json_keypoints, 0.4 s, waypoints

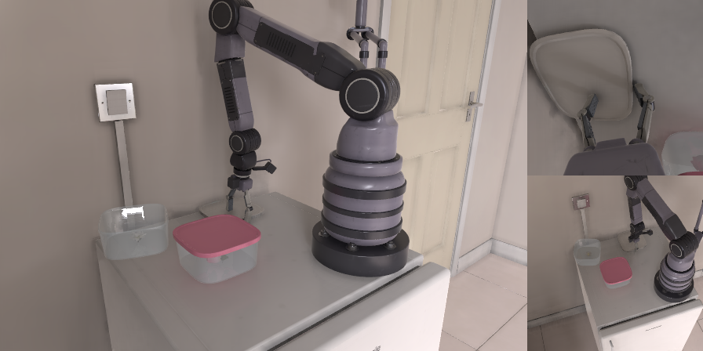R 297 -144 869, 13 -11 -99, -80 58 -17, 59. Camera 98 778 1268, 13 -94 -30, -99 -14 -1
{"arm": {"points": [280.9, -131.1, 987.3, 328.1, -166.9, 875.6, 265.0, -120.6, 862.3]}}

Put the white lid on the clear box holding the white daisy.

{"arm": {"points": [289.8, -141.0, 987.1, 337.6, -176.3, 875.5, 274.5, -129.9, 862.1]}}
